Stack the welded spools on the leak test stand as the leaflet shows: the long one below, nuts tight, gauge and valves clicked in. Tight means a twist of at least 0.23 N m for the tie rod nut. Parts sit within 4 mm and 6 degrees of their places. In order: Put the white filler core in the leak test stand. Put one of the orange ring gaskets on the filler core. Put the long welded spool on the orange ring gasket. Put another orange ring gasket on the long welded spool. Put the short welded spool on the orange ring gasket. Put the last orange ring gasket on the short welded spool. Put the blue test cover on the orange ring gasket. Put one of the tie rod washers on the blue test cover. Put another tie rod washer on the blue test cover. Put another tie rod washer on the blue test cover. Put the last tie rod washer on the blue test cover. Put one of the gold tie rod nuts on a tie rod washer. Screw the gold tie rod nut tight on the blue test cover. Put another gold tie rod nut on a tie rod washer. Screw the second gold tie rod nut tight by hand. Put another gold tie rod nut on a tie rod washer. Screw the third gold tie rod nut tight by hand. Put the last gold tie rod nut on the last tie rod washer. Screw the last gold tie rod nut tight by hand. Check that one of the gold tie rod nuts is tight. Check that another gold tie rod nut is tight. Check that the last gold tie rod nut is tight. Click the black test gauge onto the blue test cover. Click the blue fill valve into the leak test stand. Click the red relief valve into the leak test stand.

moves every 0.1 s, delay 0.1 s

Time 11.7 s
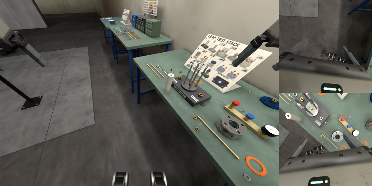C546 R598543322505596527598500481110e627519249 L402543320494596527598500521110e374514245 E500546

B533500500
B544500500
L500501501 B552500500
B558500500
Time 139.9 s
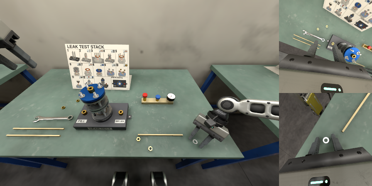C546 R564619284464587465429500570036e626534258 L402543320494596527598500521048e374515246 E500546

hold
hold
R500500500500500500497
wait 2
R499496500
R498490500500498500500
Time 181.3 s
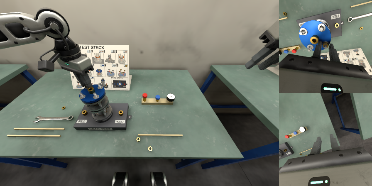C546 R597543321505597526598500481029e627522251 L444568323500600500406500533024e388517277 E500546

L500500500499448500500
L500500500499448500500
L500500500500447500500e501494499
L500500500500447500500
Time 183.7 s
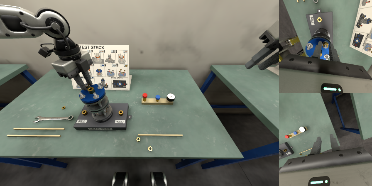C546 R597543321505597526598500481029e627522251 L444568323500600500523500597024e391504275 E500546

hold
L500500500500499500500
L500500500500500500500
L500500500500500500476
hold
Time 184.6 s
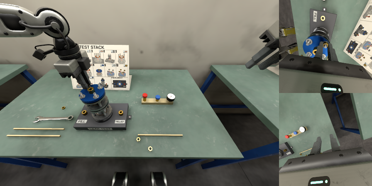C546 R597543321505597526598500481029e627522251 L444568324500600500508500600016e391503275 E500546

L500501500500548500500
L500501500500552500500e499503501
L500501500500552500500
L500501500500552500500
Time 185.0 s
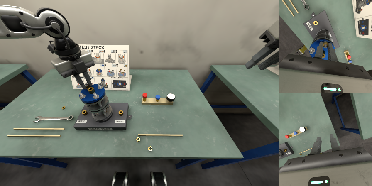C546 R597543321505597526598500481029e627522251 L444568324500600500571500570016e391506275 E500546

L500501500500553500500
L500501500500553500500
L500501500500553499500e499505501
L500501500500553499500
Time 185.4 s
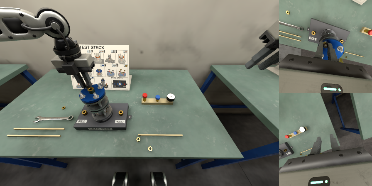C546 R597543321505597526598500481029e627522251 L444568324500600500599500487016e390509276 E500546

L500501500500553499500
L500501500500553499500
L501501500500552499500e499503500
L501501500500552499500
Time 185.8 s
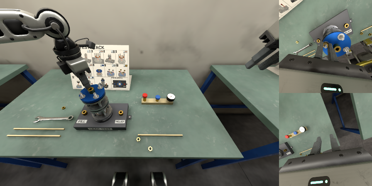C546 R597543321505597526598500481029e627522251 L444568324500600500559500419016e389511276 E500546

L501501500500553499500
L501501500500553499500
L501501500500553499500e499503500
L501501500500553499500
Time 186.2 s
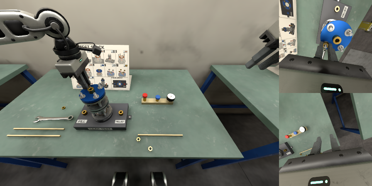C546 R597543321505597526598500481029e627522251 L444568324500600500483500402016e389513277 E500546

L501501500500541499500
L501501500500519500500
hold
hold
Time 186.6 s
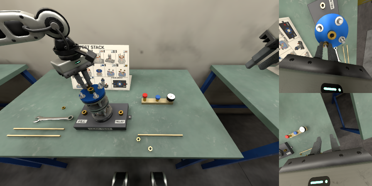C546 R597543321505597526598500481029e627522251 L444568324500600500448500415016e389514277 E500546

L501500499500506500500
L501500499500511500500
L501500499500513500500
L501500500500513500500
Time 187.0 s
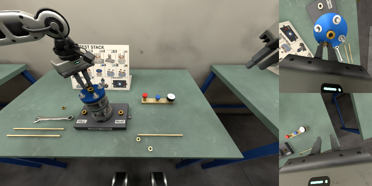C546 R597543321505597526598500481029e627522251 L444568324500600500439500421016e389514277 E500546

L501500500500514500500
L501500499500514500500
L501500499500513500500e500499500
L501500499500513500500
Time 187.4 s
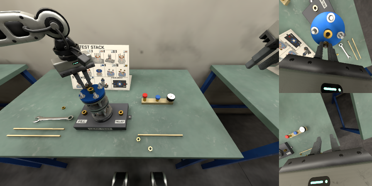C546 R597543321505597526598500481029e627522251 L444568324500600500422500437016e389515277 E500546

L501500499500514500500
L501500499499513500500
L501500499499510500500
L501500499500506500500
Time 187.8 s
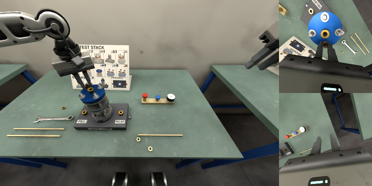C546 R597543321505597526598500481029e628522251 L444569324500600500412500452016e389515277 E500546

L500500499500505500500
L500500499500505500500
L501500499500505500500
L501500499500505500500
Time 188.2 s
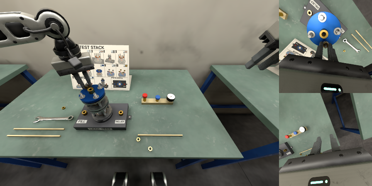C546 R597543321505597526598500481029e627522251 L444569324500600500409500458016e389516277 E500546

L501500499500505500500
L500500500500500500500
hold
hold
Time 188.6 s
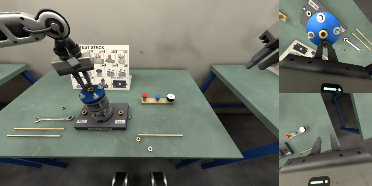C546 R597543321505597526598500481029e627522251 L444569324500600500408500461016e389516277 E500546

hold
hold
L500500500500505500500
L500500500500510500500
L500500500500512500500
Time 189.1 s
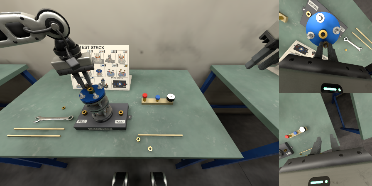C546 R597543321505597526598500481029e627522251 L444569324500600500406500465016e389516277 E500546

L500500500500512500500
L500500500500508500500
hold
hold
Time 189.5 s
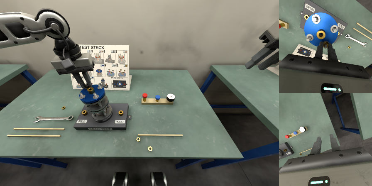C546 R597543321505597526598500481029e627522251 L444569324500600500403500477016e388516277 E500546

hold
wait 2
L500500500500500500515
L500500500500500500510
hold
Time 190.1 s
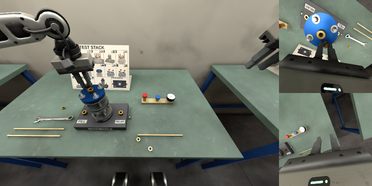C546 R597543321505597526598500481029e627522251 L444569324500600500403500477022e388516277 E500546

hold
hold
hold
hold
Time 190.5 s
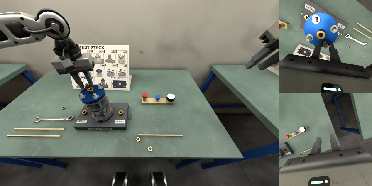C546 R597543321505597526598500481029e627522251 L444569324500600500403500478026e388516277 E500546

hold
hold
hold
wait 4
L500494500
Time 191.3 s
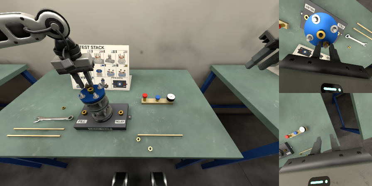C546 R597543321505597526598500481029e627522251 L444569324500600500403500478026e388516277 E500546

L499488500
L494480501
L486475502500498500511
L469478504500494500500
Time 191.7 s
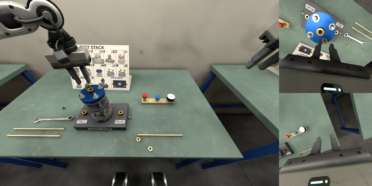C546 R597543321505597526598500481029e627522251 L442562324500600500403500477026e388515277 E500546

L454488506500491500500
L447506507500489500500e484507479
L446522508500488500500e484511478
L450535507500487500500
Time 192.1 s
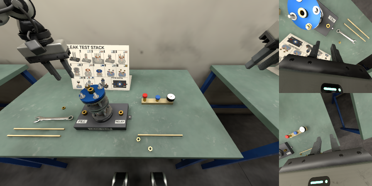C546 R597543321505597526598500481029e627522251 L419562327501600500408501461037e381517266 E500546

L454544506500487501500
L458548506500488501500
L462551505500487500500
L465553505500487500500
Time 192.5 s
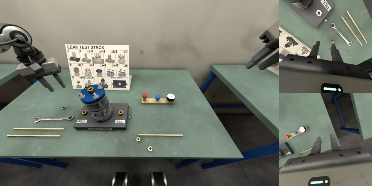C546 R597543321505597526598500481029e627522251 L402580329500600500416500446037e378523262 E500546

L467554505500488501500
L469554505501488501500
L472551504501489500500e502512506
L479538503501493500500e503507507
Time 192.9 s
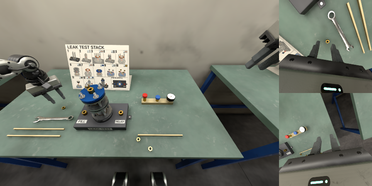C546 R597543321505597526598500481029e627522251 L387604331500600499428500431037e377530262 E500546

L488524503501496500500
L495511501
hold
hold
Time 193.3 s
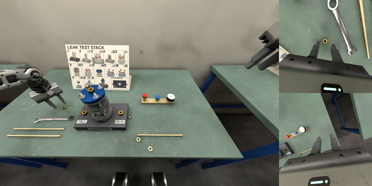C546 R597543321505597526598500481029e627522251 L382613332500600500432500427037e378533264 E500546

hold
L500500501
hold
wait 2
L501505500
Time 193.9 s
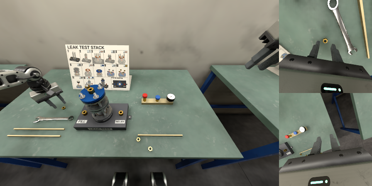C546 R597543321505597526598500481029e627522251 L382613332500600500431500427037e378533264 E500546

L501511500499501500500
L501516500499502500500
L501517500500502500500
L500513500
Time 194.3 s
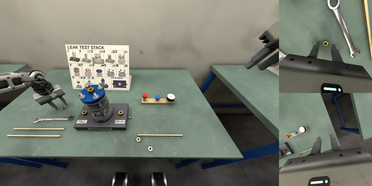C546 R597543321505597526598500481029e627522251 L383619332500600500430500429037e379535266 E500546

L500507500
L500503500
hold
L500500500
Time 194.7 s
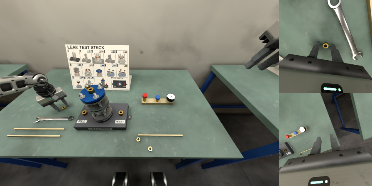C546 R597543321505597526598500481029e627522251 L383621332500600500430500429037e379536266 E500546

L500500500500500500476
hold
hold
hold
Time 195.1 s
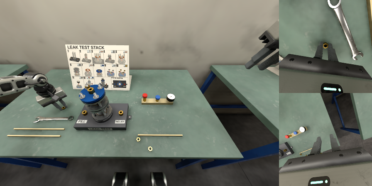C546 R597543321505597526598500481029e627522251 L383621332500600500430500429016e379536266 E500546

hold
L500500500500500500496
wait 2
L500495500
L502489500500499500500
L508480498500493500500
L514472496500486500500
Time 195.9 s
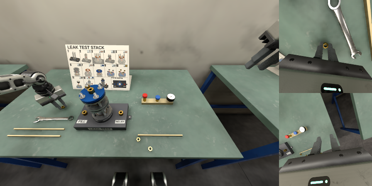C546 R597543321505597526598500481029e628522251 L384618332500600500431500427016e379535266 E500546

L520467494500475500500
L525466493500466500500
L526466492499460500500
L525465492499458500500
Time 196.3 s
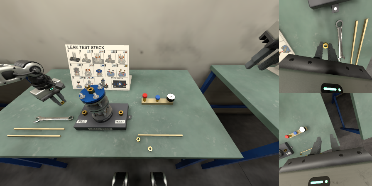C546 R597543321505597526598500481029e627522251 L393603329500600500467500406016e377531261 E500546

L524465493500457500500e499489496
L524465493500457500500e500487498
L525466493500457500500
L525466493500457500500
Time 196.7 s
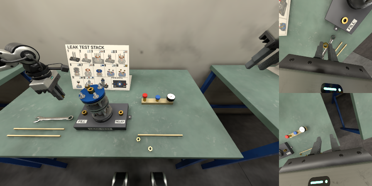C546 R597543321505597526598500481029e627522251 L405585325499600500539501408016e376525260 E500546

L524465493500457499500
L524465493500457499500
L525466492499457500500
L527467492499457500500e506485508
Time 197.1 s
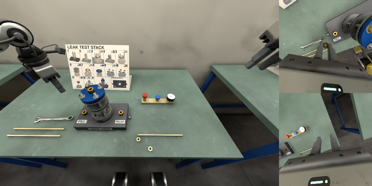C546 R597543321505597526598500481029e627522251 L415572323500600500583500444016e377522261 E500546

L528468492500457500500e508482509
L529470491500457500500
L531472491500457500500
L533476490500457500500
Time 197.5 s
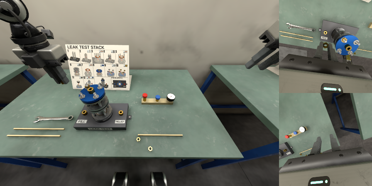C546 R597543321505597526598500481029e627522251 L427558319500600500600500506016e380515264 E500546

L536482489500457500500
L537490489499457499500e515481513
L538501489500458499500
L537512489500459500500
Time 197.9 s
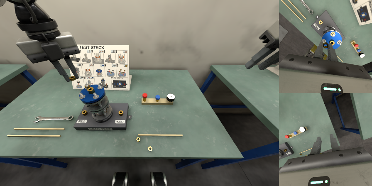C546 R597543321505597526598500481029e627522251 L444552314500600500576500565016e386508270 E500546

L531521490500466500500
L524524492500475499500
L514519495500486499500
L506512498500494500500
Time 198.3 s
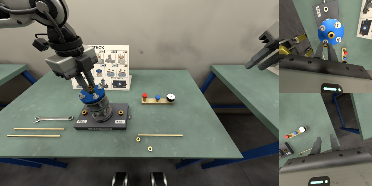C546 R597543321505597526598500481029e627522251 L456560310499600500539500592016e392505276 E500546

L502505500
hold
L500500500
L500500500
hold
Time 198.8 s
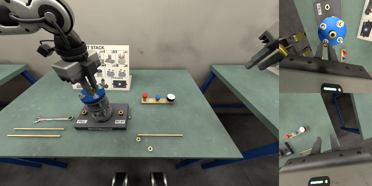C546 R597543321505597526598500481029e627522251 L457562310499600500537500593016e393506278 E500546

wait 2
L500501500
L500503501500500499500
L501504501
L501505500
L500505499
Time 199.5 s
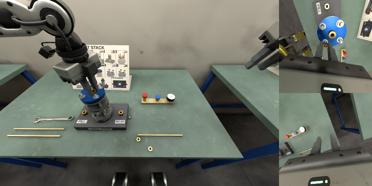C546 R597543321505597526598500481029e628522251 L457564310500600500537500593016e393506278 E500546

L500506500
L500506500
L500506500
L500505500
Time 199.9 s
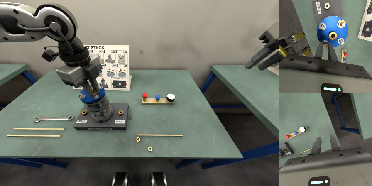C546 R597543321505597526598500481029e627522251 L457566310500600500537500593016e393507278 E500546

L500504500
L500503500
hold
hold
L500501500500522500500e499500499
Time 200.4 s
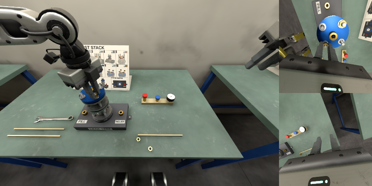C546 R597543321505597526598500481029e627522251 L457568310500600500537500593016e393508279 E500546

L500502500500544500500
L500502500500551500500
L500502500500552500500
L500502500500553500500e499504501
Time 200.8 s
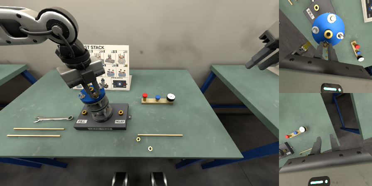C546 R597543321505597526598500481029e627522251 L457567310500600500578500563016e392509279 E500546

L500502500500553500500
L500502500500552500500
L500502500500552499500
L500502500500553499500
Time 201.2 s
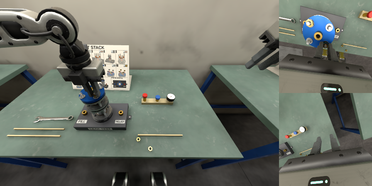C546 R597543321505597526598500481029e627522251 L457567310500600500599500488016e392511280 E500546

L500502500500553500500e500503501
L500502500500553500500
L500502500500552500500
L500502500500552500500
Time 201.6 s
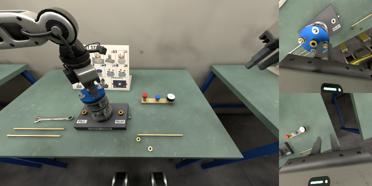C546 R597543321505597526598500481029e627522251 L457567310500600500553500415016e391514280 E500546

L500502500500553500500
L500502500500553500500e500503501
L500502500500552500500
L500502500500552500500
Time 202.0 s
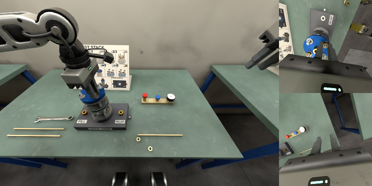C546 R597543321505597526598500481029e627522251 L457568310500600500486500401016e391516281 E500546

L500502500500553500500
L500502500500553500500e500504501
L500502500500552500500
L500502500500552500500
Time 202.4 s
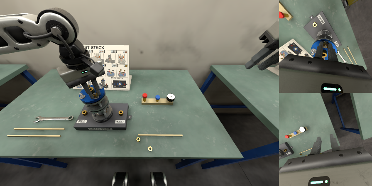C546 R597543321505597526598500481029e627522251 L457568310500600500414500448016e391519281 E500546

L500502500500553500500
L500502500500553500500e499503500
L500502500500552500500
L500502500500552500500
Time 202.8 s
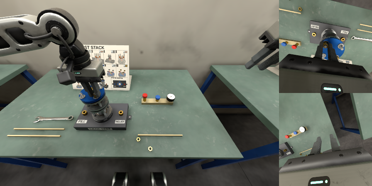C546 R597543321505597526598500481029e627522251 L457568310500600500401500515016e391520282 E500546

L500502500500549500500
L500502500500531500500
hold
hold
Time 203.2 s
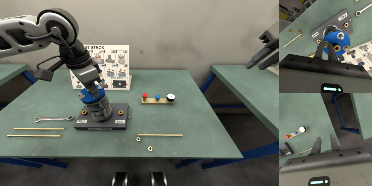C546 R597543321505597526598500481029e627522251 L457568310500600500431500573016e391522282 E500546

hold
L500500500
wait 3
L500500500500500500515
L500500500500500500508
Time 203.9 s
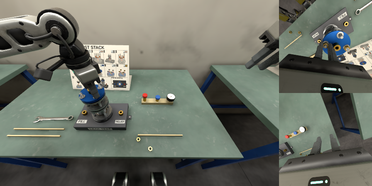C546 R597543321505597526598500481029e627522251 L457568310500600500432500573031e391522282 E500546

hold
hold
hold
hold
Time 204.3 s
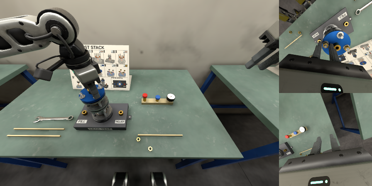C546 R597543321505597526598500481029e627522251 L457568310500600500432500573024e391522282 E500546

L500500500500492500500
L500501500500471500500
L500501500500454500500
L500501500500449500500
